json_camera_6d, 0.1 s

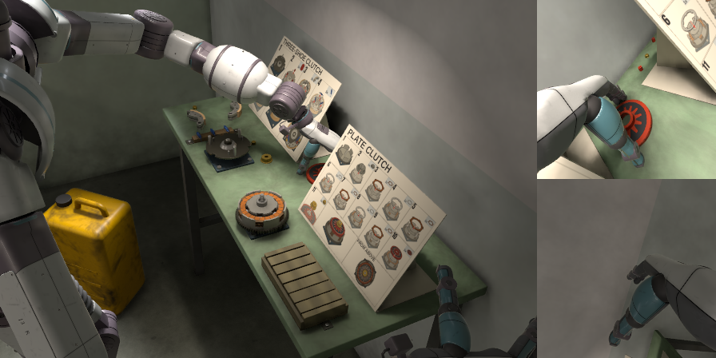R 313 170 763, 44 -62 65, 88 44 -17, 119, tips 21 -14 152, 30 130 154, 6 130 155. L 168 -22 1629, 1 80 60, -99 -7 11, 119, tips 22 14 152, 33 -130 153, 9 -130 154. Camera 1827, 0 -80 -61
{"right": {"position": [0.313, 0.170, 0.763], "rotation": [0.174, -0.646, -0.743, 0.881, 0.439, -0.175], "gripper": 0.119, "thumb": [0.021, -0.014, 0.152], "index": [0.030, 0.130, 0.154], "middle": [0.006, 0.130, 0.155]}, "left": {"position": [0.168, -0.022, 1.629], "rotation": [-0.132, 0.597, -0.791, -0.991, -0.068, 0.114], "gripper": 0.119, "thumb": [0.022, 0.014, 0.152], "index": [0.033, -0.130, 0.153], "middle": [0.009, -0.130, 0.154]}}

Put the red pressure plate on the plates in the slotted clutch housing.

{"right": {"position": [0.313, 0.169, 0.762], "rotation": [0.172, -0.646, -0.744, 0.882, 0.438, -0.176], "gripper": 0.119, "thumb": [0.021, -0.014, 0.152], "index": [0.030, 0.130, 0.154], "middle": [0.006, 0.130, 0.155]}, "left": {"position": [0.168, -0.016, 1.635], "rotation": [-0.132, 0.598, -0.791, -0.991, -0.068, 0.114], "gripper": 0.119, "thumb": [0.022, 0.013, 0.152], "index": [0.034, -0.130, 0.153], "middle": [0.009, -0.129, 0.154]}}
